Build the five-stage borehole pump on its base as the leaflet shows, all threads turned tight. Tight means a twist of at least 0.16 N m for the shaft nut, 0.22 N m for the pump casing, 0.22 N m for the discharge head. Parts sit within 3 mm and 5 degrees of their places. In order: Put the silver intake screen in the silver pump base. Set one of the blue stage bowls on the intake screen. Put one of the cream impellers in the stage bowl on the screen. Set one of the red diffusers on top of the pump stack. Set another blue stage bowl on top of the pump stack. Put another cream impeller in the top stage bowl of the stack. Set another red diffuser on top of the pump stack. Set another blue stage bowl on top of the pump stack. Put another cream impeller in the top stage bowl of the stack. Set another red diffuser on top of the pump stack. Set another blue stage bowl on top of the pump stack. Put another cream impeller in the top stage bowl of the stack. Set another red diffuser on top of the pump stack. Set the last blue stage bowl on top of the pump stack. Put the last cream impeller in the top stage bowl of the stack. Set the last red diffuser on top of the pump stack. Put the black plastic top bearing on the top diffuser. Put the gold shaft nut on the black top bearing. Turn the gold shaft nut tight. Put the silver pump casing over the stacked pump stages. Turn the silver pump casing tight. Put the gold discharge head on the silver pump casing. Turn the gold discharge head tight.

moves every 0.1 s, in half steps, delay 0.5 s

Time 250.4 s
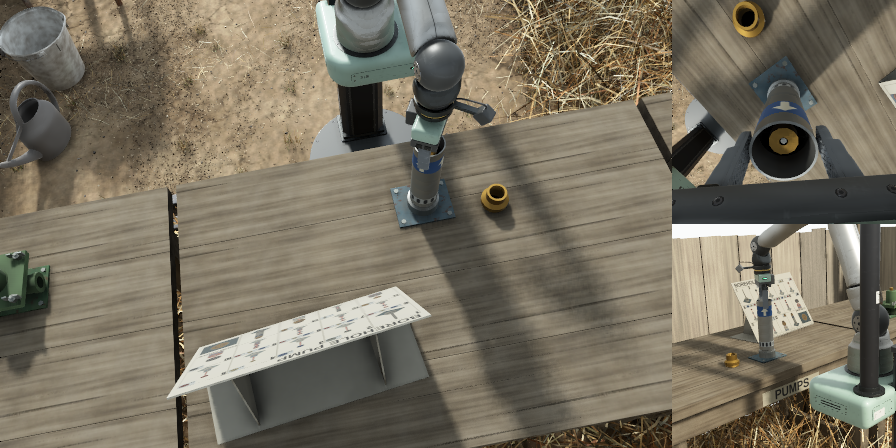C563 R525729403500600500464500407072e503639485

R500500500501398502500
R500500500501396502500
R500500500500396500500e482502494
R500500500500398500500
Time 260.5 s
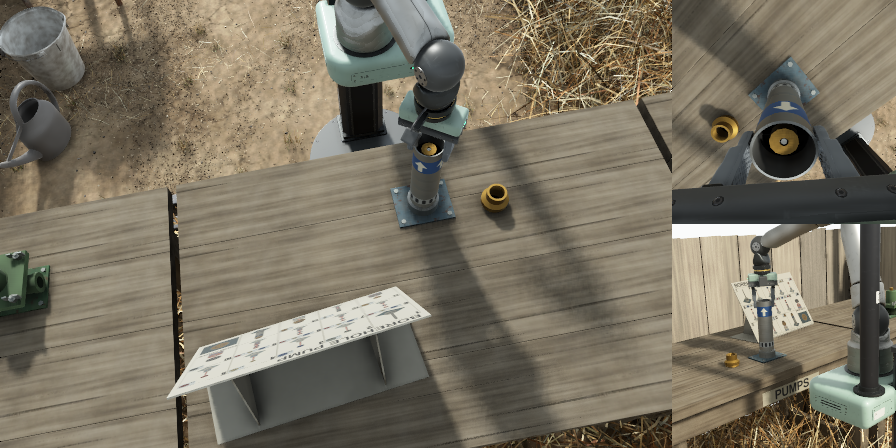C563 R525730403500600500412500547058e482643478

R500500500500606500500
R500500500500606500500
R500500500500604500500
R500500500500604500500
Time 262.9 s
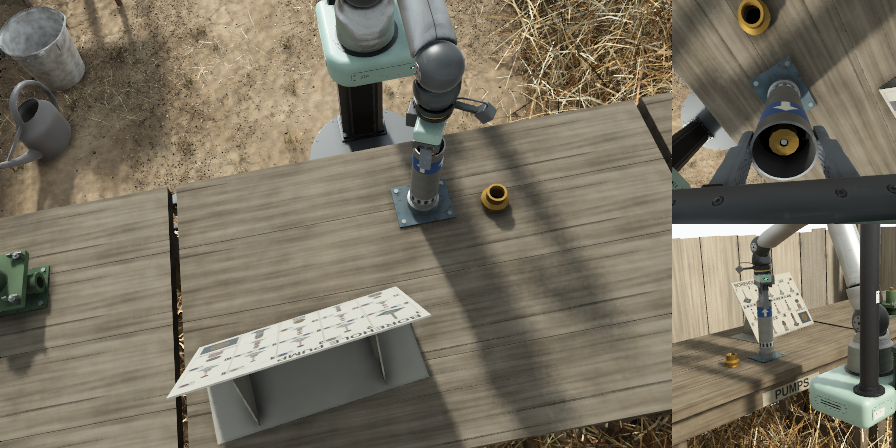C563 R525730403500600500454500411058e504639485

hold
hold
R500500500500500500500
R500500500500492500500
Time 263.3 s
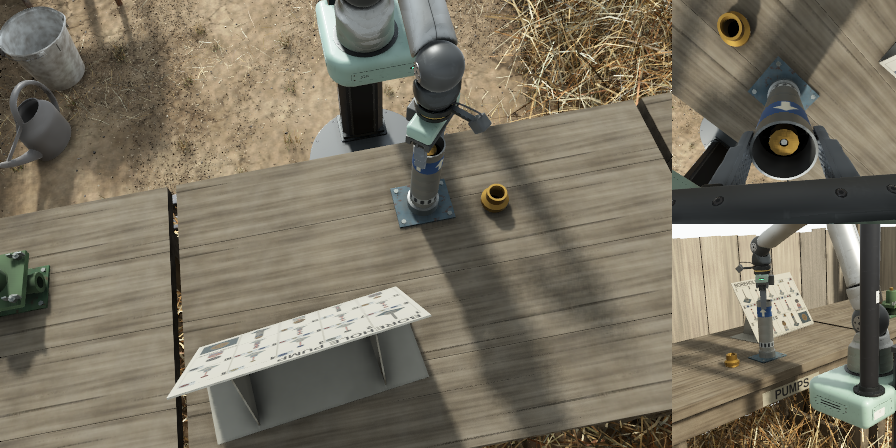C563 R525730403500600500445500416058e504639485

R500500500500456500500
R500500500500418500500e485502495
R500500500500400500500
R500500500500398500500
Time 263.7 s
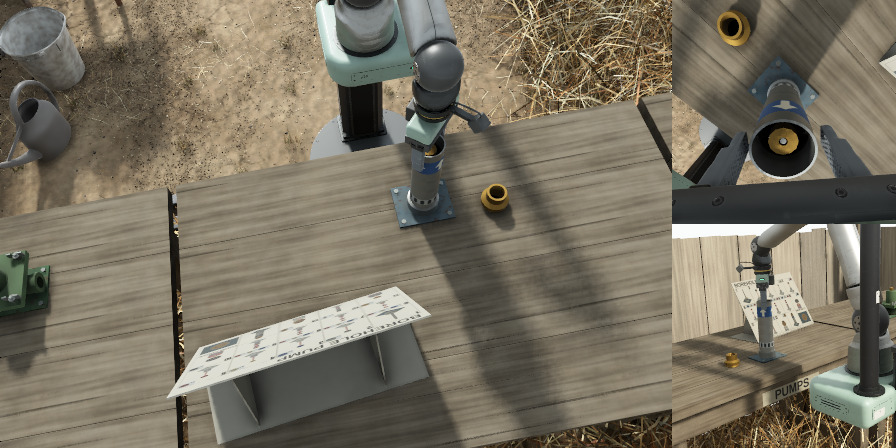C563 R525730403500600500445500416072e504639485

R502500499500396500500
R500500500500396500500
R500500500500396500500
R500500500500396500500
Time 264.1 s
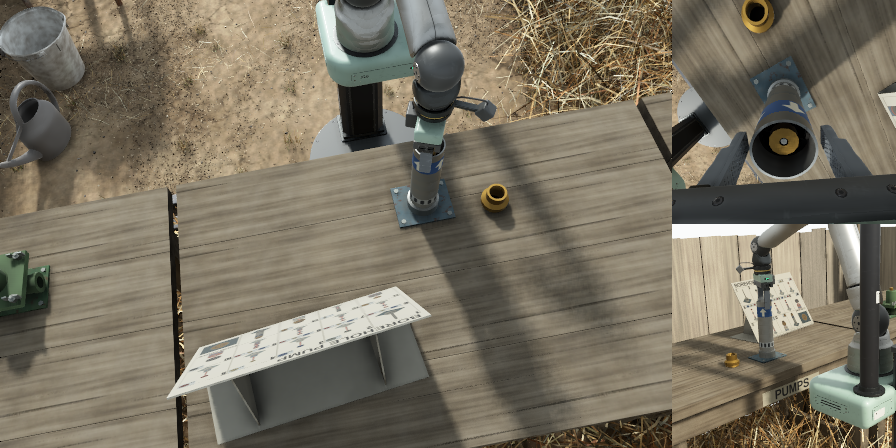C563 R525730403500600500494500400072e502639484

R500500500500398500500
R500500500501398502500
R500502500501396502500
R500502500500396500500e480502493
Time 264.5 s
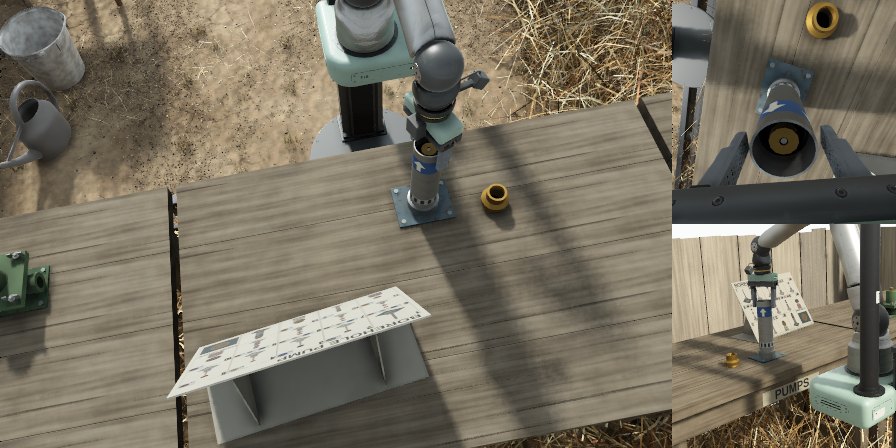C563 R525730403500600500567500425072e500639484

R500500500500396500500
R500500500500398500500
R500500500500398500500
R498500501500396500500
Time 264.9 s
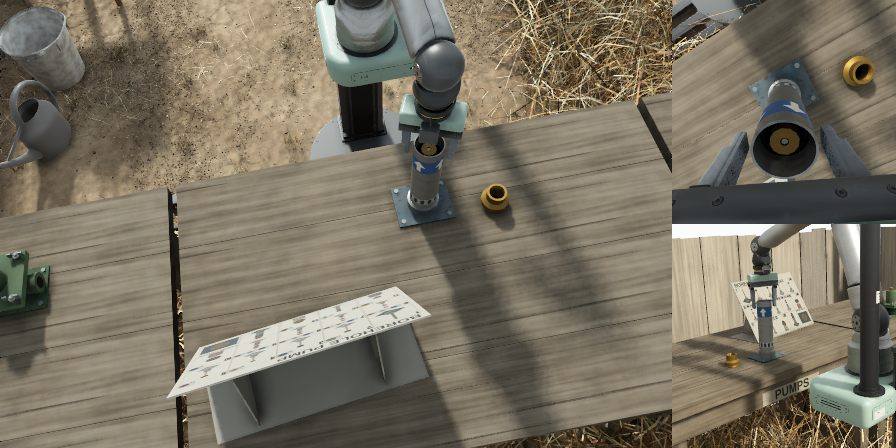C563 R525730403500600500600500494072e498639483

R500500500500396500500
R500500500500396500500
R500500500500396500500
R500500500501398502500
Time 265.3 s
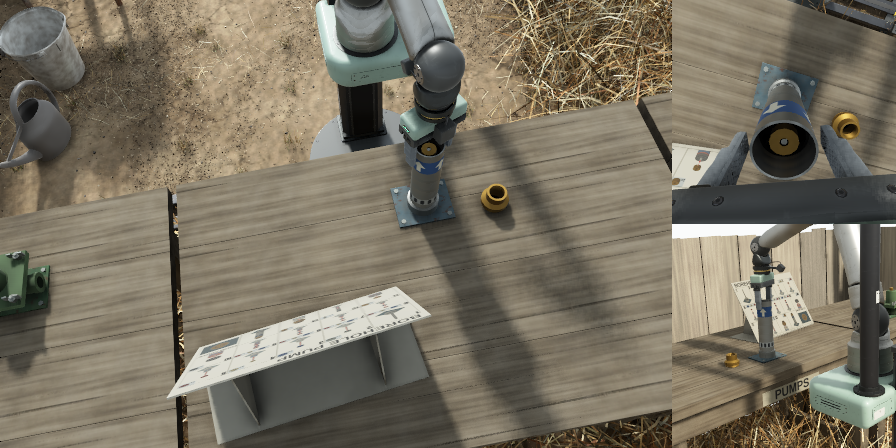C563 R525730403500600500575500566072e494640482

R500500500501398502500e476508489
R500500500500396500500
R499500498500396500500
R502500499500404500500
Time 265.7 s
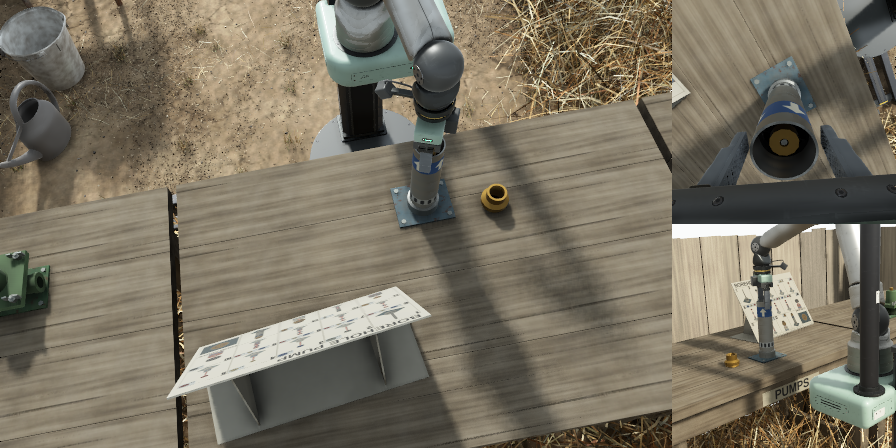C563 R525730403500600500505500600072e490641481

R500500500500442500500
R498500501500480500500
hold
hold
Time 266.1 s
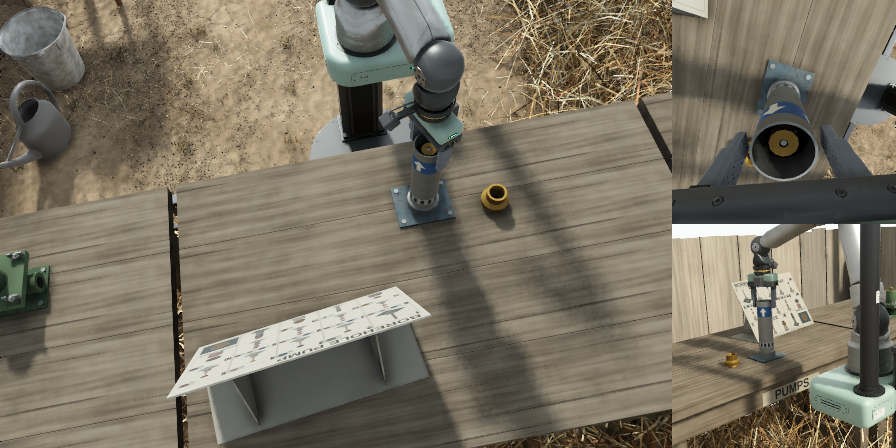C563 R525730403500600500433500574072e485642479

R500500500500502500470
hold
hold
hold
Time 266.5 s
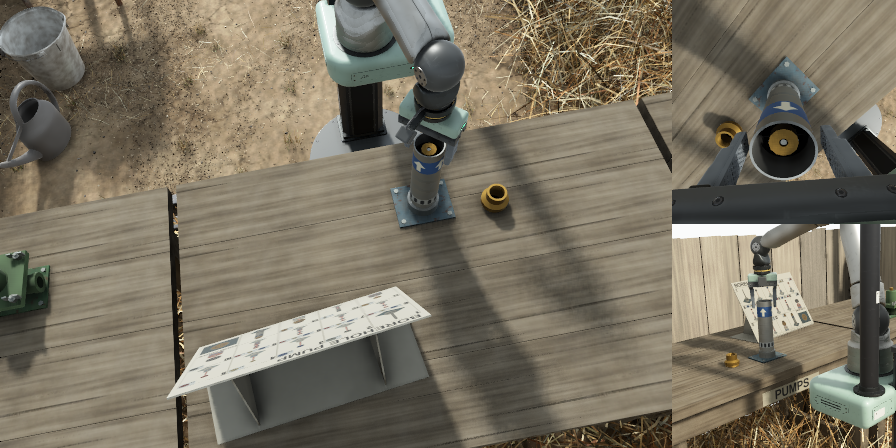C563 R525730403500600500416500554072e484643478

R500500500500506500500
R500500500500542500500
R500500500500580500500
R500500500500596500500
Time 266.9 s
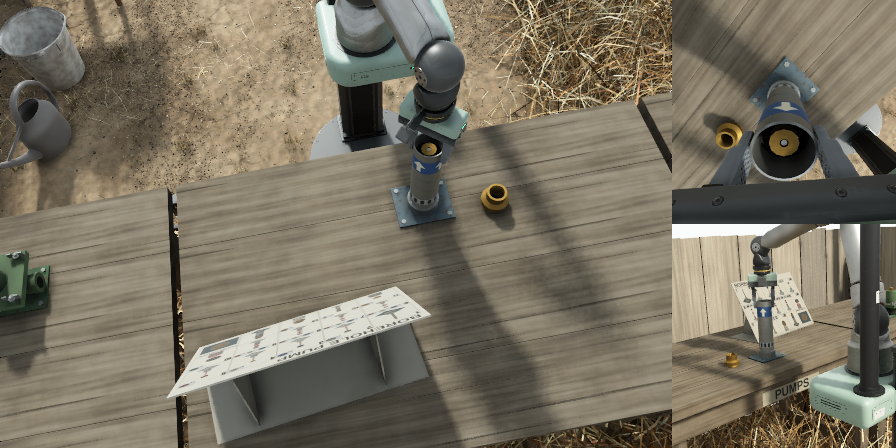C563 R525730403500600500416500555058e484643478

R500500500500600500500
R500500500500600500500
R500500500500600500500
R500500500500600500500
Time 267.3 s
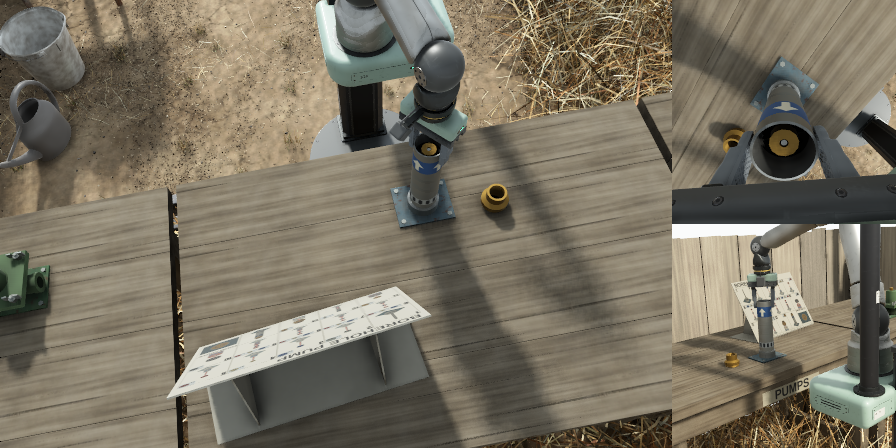C563 R525730403500600500437500578058e486642479

R500500500500600500500
R500500500500600500500
R499500498500600500500e509498505
R499500498498600501500
